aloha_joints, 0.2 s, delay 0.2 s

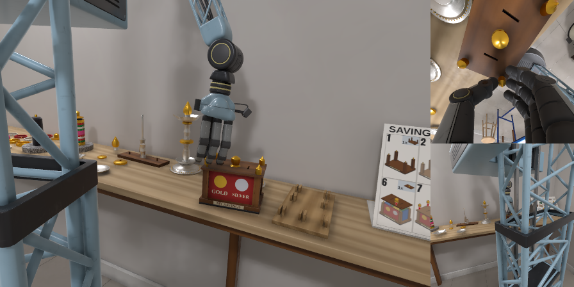R joints 7 62 -33 126 -98 -32 -123, 416 -256 151, -9 11 -99, -96 -26 6, 15, tips 0 -20 176, 30 15 178, 0 18 179, -30 15 178. Torso joints 786. Base. Camera -333 -328 363, 97 7 -23, 9 -99 6
[0.118, 1.075, -0.570, 2.194, -1.719, -0.561, -2.145, 0.10, 0.000, -0.020, 0.176, 0.030, 0.015, 0.178, 0.000, 0.018, 0.179, -0.030, 0.015, 0.178, 0.786, 0.000, 0.000, 0.000]

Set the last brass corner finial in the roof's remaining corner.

[0.124, 1.085, -0.561, 2.189, -1.703, -0.555, -2.155, 0.07, 0.000, -0.018, 0.176, 0.030, 0.015, 0.177, 0.000, 0.016, 0.178, -0.030, 0.015, 0.178, 0.786, 0.000, 0.000, 0.000]
